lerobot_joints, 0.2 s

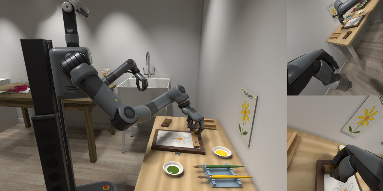R joints 32 28 -36 85 5 -96 92, 636 -250 50, 1 1 -100, 53 -85 -1, 18, tips 17 29 123, 25 63 124, 6 64 124, -14 43 56. L joints 6 34 18 115 66 -98 -38, 491 361 141, 0 -1 -100, -64 77 -1, 14, tips 16 -31 124, 25 -62 125, 6 -62 125, -14 -62 121. Torso joints 665. Base. Camera 176 -990 487, 23 93 -28, 97 -24 -2
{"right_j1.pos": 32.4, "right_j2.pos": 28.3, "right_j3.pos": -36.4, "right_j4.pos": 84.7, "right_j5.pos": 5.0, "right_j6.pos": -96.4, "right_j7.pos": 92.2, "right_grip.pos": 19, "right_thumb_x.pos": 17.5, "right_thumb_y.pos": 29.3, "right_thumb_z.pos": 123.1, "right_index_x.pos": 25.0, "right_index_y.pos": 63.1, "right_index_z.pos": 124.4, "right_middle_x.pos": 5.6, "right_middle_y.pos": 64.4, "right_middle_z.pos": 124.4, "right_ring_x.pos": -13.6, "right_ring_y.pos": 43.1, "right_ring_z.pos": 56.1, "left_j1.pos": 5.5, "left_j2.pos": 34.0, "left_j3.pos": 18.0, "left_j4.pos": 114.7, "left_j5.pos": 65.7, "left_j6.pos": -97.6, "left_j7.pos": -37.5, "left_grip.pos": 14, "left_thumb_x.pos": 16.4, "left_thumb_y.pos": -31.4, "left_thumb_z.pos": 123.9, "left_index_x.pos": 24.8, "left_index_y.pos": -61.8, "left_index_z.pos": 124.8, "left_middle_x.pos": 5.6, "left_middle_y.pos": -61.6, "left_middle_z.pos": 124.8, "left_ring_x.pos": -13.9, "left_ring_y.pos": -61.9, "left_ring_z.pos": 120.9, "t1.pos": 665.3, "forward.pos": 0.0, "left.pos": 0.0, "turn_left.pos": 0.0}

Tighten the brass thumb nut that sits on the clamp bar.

{"right_j1.pos": 34.6, "right_j2.pos": 24.8, "right_j3.pos": -35.4, "right_j4.pos": 80.3, "right_j5.pos": 3.5, "right_j6.pos": -102.3, "right_j7.pos": 98.3, "right_grip.pos": 3, "right_thumb_x.pos": 18.7, "right_thumb_y.pos": 47.2, "right_thumb_z.pos": 117.4, "right_index_x.pos": 24.0, "right_index_y.pos": 53.9, "right_index_z.pos": 121.5, "right_middle_x.pos": 5.6, "right_middle_y.pos": 53.3, "right_middle_z.pos": 119.8, "right_ring_x.pos": -13.4, "right_ring_y.pos": 42.7, "right_ring_z.pos": 56.3, "left_j1.pos": 5.3, "left_j2.pos": 34.0, "left_j3.pos": 18.2, "left_j4.pos": 115.2, "left_j5.pos": 65.7, "left_j6.pos": -97.7, "left_j7.pos": -37.4, "left_grip.pos": 15, "left_thumb_x.pos": 16.4, "left_thumb_y.pos": -31.5, "left_thumb_z.pos": 123.9, "left_index_x.pos": 24.4, "left_index_y.pos": -61.8, "left_index_z.pos": 124.8, "left_middle_x.pos": 5.6, "left_middle_y.pos": -61.5, "left_middle_z.pos": 124.8, "left_ring_x.pos": -14.3, "left_ring_y.pos": -62.5, "left_ring_z.pos": 120.8, "t1.pos": 665.3, "forward.pos": 0.0, "left.pos": 0.0, "turn_left.pos": 0.0}
